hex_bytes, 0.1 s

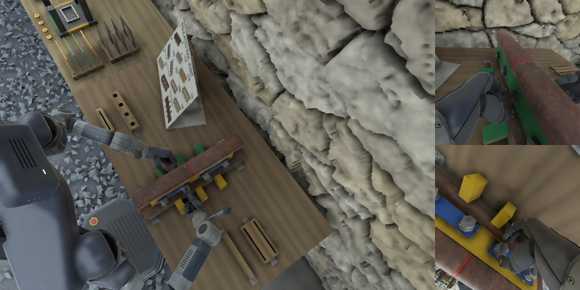R -41 1203 306, -54 12 83, 17 99 -3, 36, tips 15 21 124, 24 72 125, 6 72 125, -10 40 66, -22 39 59. L -119 1197 398, 40 71 -58, -83 0 -56, 9, tips 15 -30 124, 15 -64 125, 6 -43 74, -10 -40 66, -21 -39 60. Base. Camera 1286, 6 91 40, 100 -7 0

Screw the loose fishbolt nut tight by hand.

7FF7F38238058127619FD8008008008008008008008008008008008008008008008038067FF800800800E738008008008017FD80D800800800800800800800800800800800800
